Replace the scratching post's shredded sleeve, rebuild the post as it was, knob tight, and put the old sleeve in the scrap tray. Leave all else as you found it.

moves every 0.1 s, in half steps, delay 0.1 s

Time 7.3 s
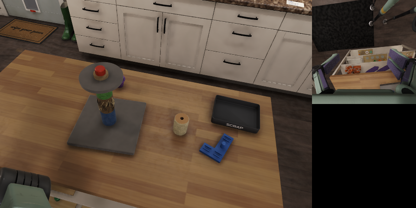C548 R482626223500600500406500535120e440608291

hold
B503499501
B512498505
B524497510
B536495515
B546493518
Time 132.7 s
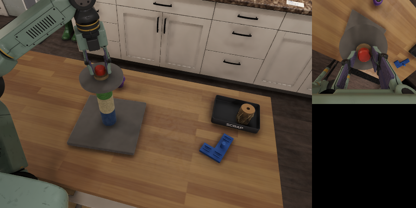C548 R457623403505600502591495541042e386607363

R500500500495378497500e500500500
R500500500493376496496e500500500
R500500500493376496500e500500500
R500500500494386499500e501500502
R500500500496428499500
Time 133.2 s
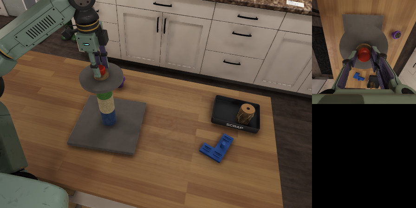C548 R457623403505600502504497600038e386607362

R502500500498472500500
hold
R500500500500500500500
hold
hold
R500500500502548500493
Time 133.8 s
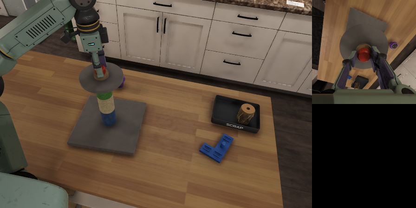C548 R457623403505600502482499598038e386606362

R500500500503598503500e503514513
R500502500505620503500e501506504
R498500500507620504500e499500498
R498500500508624502500e498502500
R498500500506622501500e498500500
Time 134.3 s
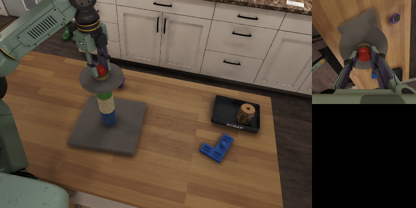C548 R457623403505600502556496583033e387608364

R500500500506622501500e498500500
R500500500508624502500e498500500
R500500500508622502500e499500498
R500500500506622501500e499500498
R500500500505624503500e500500500
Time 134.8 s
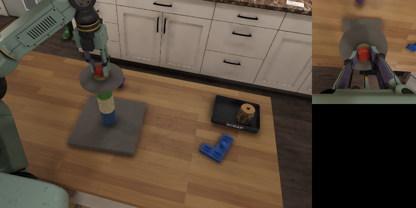C548 R457623403505600502599495486033e386609364

R500500500505620503500e500500500
R500500500505620503500e500500500
R500500500506624501500e498500500
R500500500508622502500e498500500
R500500500508624502500e498500500
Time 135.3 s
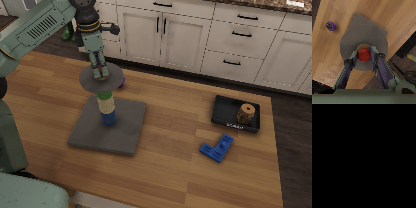C548 R457623403505600502520501402033e387608364

R500500500507622504500e500500500
R500500500505622503500e502500500
R500500500505622503500e500500498
R500500500506622501500e499500498
R500500498508622502500e498500500
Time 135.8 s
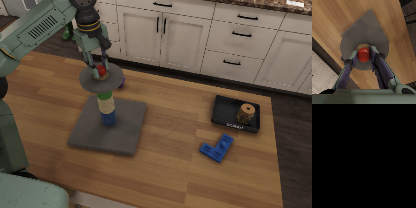C548 R457623403505600501420505440033e387609364

R500500498508622502500e498500500
R500500498506622501500e498500500
R500500498506624501500e498500500
R499500498506622501500e498500500
R498500500505614503500e498500500
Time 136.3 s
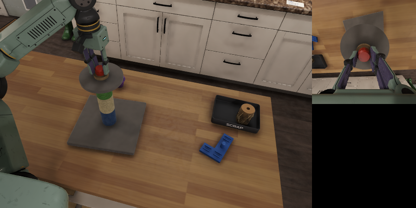C548 R457623403505600502411504545033e386609364

R498500500503572503500
R500500500502528500500
hold
hold
R500500500498450500509
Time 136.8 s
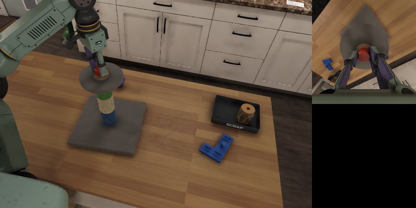C548 R457623403505600502438502579033e386609365

R500500500496402499500e500482484
R500500500494382499500e502492492
R502500500494384499500e502500500
R500500502495388497500e501500502
R500500500495384497500e500500500
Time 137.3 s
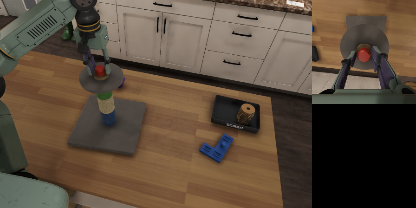C548 R457623403504600502400504505042e387607363

R500500500495384497500e500500500
R500500500494386499500e500500500
R500500500494386499500e500500500
R500500500494384499500e500502500
R500500500497386497500e500502502
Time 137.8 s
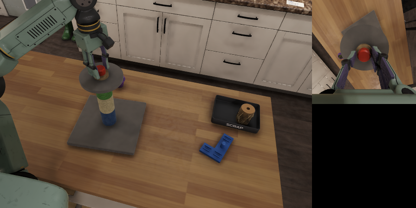C548 R457623403504600502446504416042e387607363

R500500500497386497500e498502500
R498500500495388497500e498500500
R498500500495384497500e500500500
R500500500494384499500e500500500
R500500500494386499500e502500500
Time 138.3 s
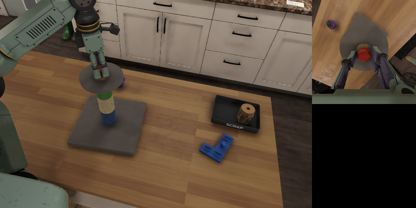C548 R457623403505600502546500411042e386607363

R500500500495388497500e500500500
R500500500495386497500e498500500
R500500500494384499500e500500500
R500500500494384499500e500500502
R500500500494386499500e500500500
